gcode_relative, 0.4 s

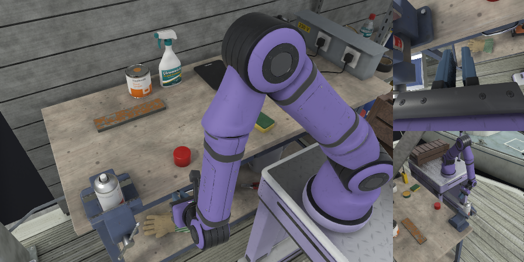R 649 -283 1002, 1 -86 -51, -99 7 -13, 13. Camera 831 146 1737, -35 -62 -70, -87 49 0

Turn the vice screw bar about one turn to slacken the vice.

G91 G1 X48.9 Y49.8 Z-1.4 A-15.8 B4.0 C0.8 S4.7
